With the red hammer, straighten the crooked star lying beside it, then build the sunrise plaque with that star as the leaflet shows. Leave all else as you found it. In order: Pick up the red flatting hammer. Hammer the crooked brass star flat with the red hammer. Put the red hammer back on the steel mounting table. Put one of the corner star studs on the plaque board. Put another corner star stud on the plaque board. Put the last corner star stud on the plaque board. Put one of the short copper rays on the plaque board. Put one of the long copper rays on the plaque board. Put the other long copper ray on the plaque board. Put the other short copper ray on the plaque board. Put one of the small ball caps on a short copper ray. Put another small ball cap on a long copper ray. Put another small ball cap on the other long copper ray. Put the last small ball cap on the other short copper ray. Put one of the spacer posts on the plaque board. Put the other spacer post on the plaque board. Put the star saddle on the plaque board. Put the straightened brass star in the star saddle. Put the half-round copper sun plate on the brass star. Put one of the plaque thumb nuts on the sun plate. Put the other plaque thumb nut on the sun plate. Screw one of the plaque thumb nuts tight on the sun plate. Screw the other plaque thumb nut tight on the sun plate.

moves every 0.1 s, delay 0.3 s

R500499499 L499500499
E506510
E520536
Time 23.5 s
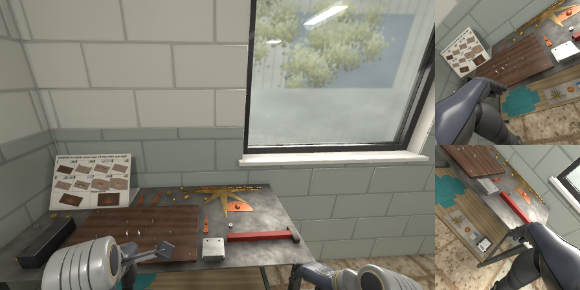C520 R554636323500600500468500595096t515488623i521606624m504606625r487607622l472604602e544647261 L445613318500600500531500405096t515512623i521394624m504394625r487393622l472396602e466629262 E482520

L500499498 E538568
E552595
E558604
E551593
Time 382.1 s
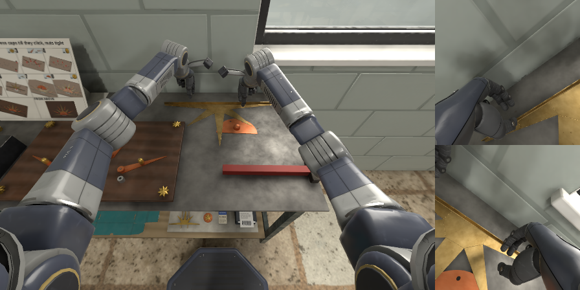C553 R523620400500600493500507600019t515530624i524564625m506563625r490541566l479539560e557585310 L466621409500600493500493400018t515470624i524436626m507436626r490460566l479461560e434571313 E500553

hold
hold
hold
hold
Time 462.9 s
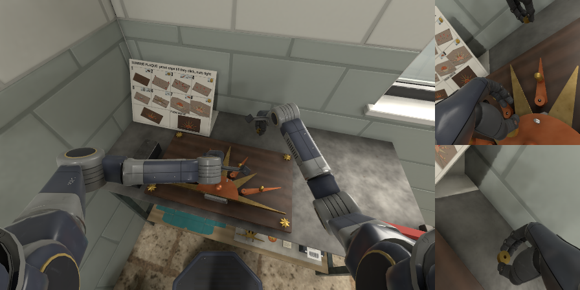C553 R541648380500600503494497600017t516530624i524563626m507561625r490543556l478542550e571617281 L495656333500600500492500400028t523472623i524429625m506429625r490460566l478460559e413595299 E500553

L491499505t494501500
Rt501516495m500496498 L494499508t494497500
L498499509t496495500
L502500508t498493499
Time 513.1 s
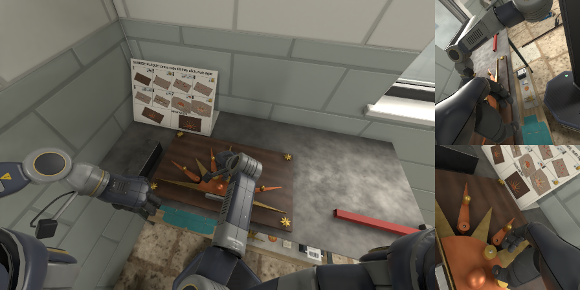C553 R502657334500600500466500594028t523528623i524571625m507571625r490540566l478539559e491606238 L445624286504600499400504500032t515477624i524430626m506429625r490460566l478461560e371540240 E500553

R506500489t495491502
R502500488t498488502
R497501489t501487502
R493501490t504487502
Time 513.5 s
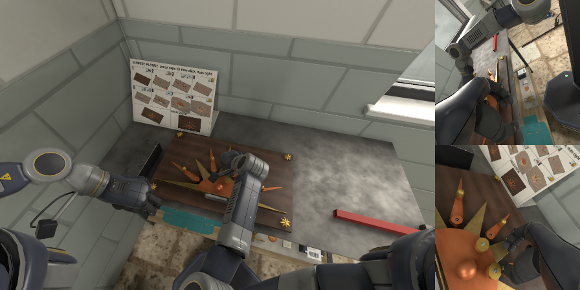C553 R506656332500600501466499594022t511535622i524571625m507571625r490540566l478539559e491607236 L445624286504600499400504500032t515477624i524430626m506429625r490460566l478461560e370539239 E500553

R490500493t506490502
R489500497t509494502
R489500502t510499501
R491499506t509504500
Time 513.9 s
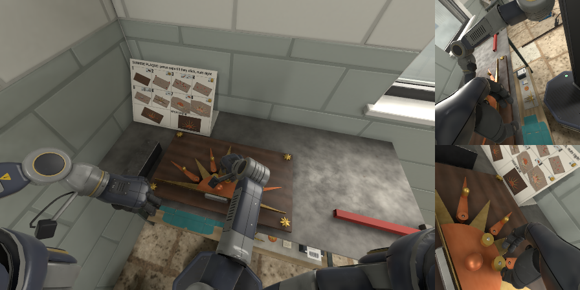C553 R504657329500600501466500594036t507520624i524571625m507571625r490540566l478539559e491607232 L445624286504600499400504500032t515477624i524430626m506429625r490460566l478461560e370540239 E500553

R496499509t507507500
R500499510t504510499
R504499509500500500500t500512499
R508499507t497514498
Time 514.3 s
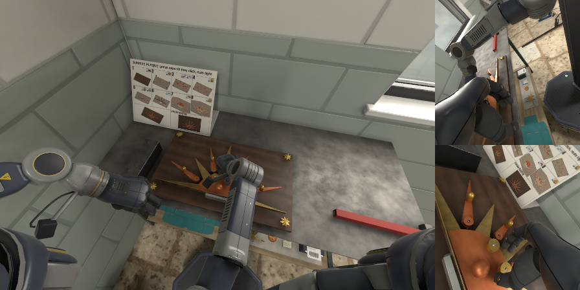C553 R501657331500600500466500594044t517512625i524571625m507571625r490540566l478539559e490606234 L445624286504600499400504500032t515477624i524430626m506429625r490460566l478461560e370540240 E500553

R511500504t495511499
R514499502t490511499
R516499498t487508499e502502502
R515500495t485502500e502501498
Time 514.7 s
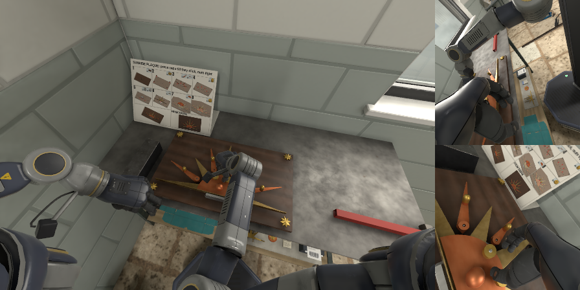C553 R501657333500600499466501594037t527520624i524571625m507571625r490540566l478539559e491606237 L445624286504600499400504500032t515477624i524430626m506429625r490460566l478461560e371540240 E500553

R510501490t486493501e502501494
R505502487t488487502
R499501487t492482503
R494501489t498480503
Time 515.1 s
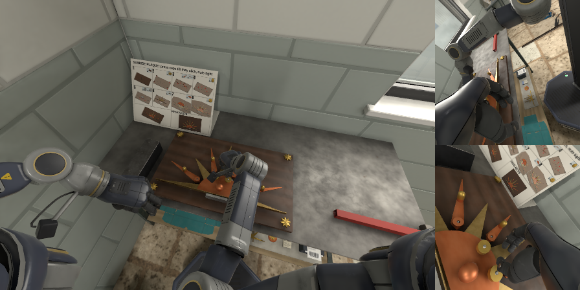C553 R505657333500600500466500594018t518538621i524571625m507571625r490540566l478539559e491607236 L445625286504600499400504500032t515477624i524430626m506429625r490460566l478461560e371540239 E500553

R490501492t502483503
R489500497t506490502
R490500502t508496501
R493500506t508501501
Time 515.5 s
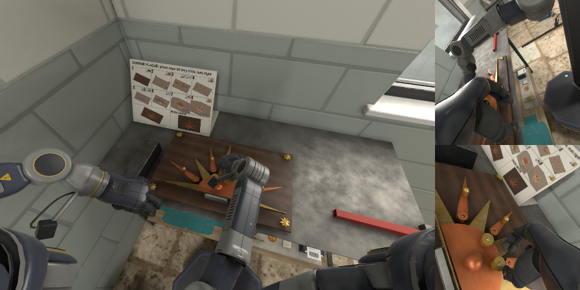C553 R504657329501600500466500594035t504521623i524571625m507571625r490540566l478539559e491606232 L445624286504600499400504500032t515477624i524430626m506429625r490460566l478461560e370540239 E500553

R496499508t509506501
R499499510t508511500
R503500509t505515499
R507500508t500519499
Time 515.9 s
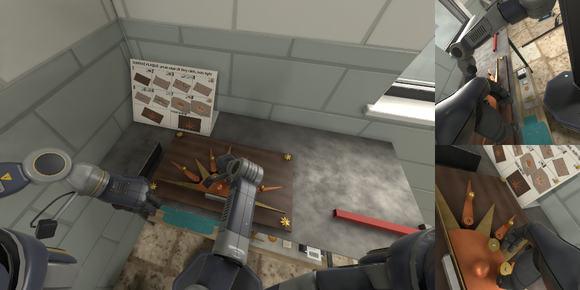C553 R501657330500600500466500594048t512508625i524571625m507571625r490540566l478539559e490606234 L445624286504600499400504500032t515477624i524430626m506429625r490460566l478461560e370540240 E500553

R511500506t497521498
R514499504t495520498
R516500500t492517498
R516500495t488509499
